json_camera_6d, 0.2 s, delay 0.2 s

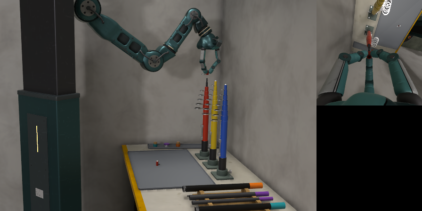R 216 -155 1779, -2 99 16, -99 -3 10, 8, tips 0 -13 152, 11 6 151, -10 6 152. Base. Camera 548, 1 -99 -17
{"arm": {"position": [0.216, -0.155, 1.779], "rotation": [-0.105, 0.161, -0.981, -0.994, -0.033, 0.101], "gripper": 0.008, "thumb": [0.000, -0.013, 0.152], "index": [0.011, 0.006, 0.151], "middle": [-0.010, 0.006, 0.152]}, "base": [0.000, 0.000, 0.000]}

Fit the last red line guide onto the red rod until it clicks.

{"arm": {"position": [0.217, -0.148, 1.780], "rotation": [-0.099, 0.166, -0.981, -0.995, -0.029, 0.095], "gripper": 0.000, "thumb": [0.000, -0.006, 0.149], "index": [0.002, 0.001, 0.146], "middle": [-0.002, 0.001, 0.147]}, "base": [0.000, 0.000, 0.000]}
